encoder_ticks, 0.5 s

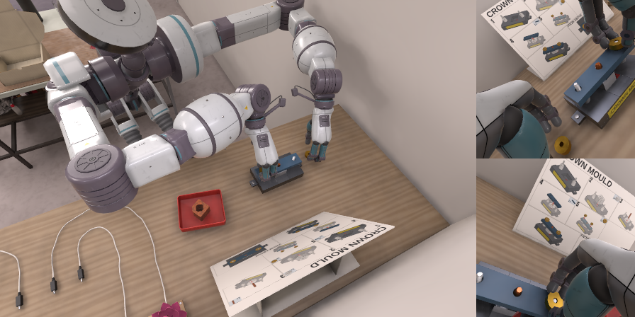R joints 141 8 -95 108 72 -103 121, 647 173 86, 0 0 -100, 91 -41 0, 17, tips 15 38 152, 34 76 154, 9 76 154. L joints -26 99 64 115 95 -54 1, 673 391 45, -1 -1 -100, -85 53 1, 53, tips 21 -21 153, 34 -94 155, 9 -94 155. Torso joints 281. Base. Camera 945 -183 854, -42 34 -84, 61 79 2
3657,2136,972,3271,2869,878,3421,17,15,38,152,34,76,154,9,76,154,1754,3171,2780,3356,3125,1439,2061,53,21,-21,153,34,-94,155,9,-94,155,281,0,0,2048

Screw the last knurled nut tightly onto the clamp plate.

3709,2094,917,3225,2966,863,3561,1,29,68,141,31,64,149,8,62,148,1752,3171,2779,3355,3124,1442,2060,53,21,-21,153,34,-95,155,9,-95,155,283,0,0,2048
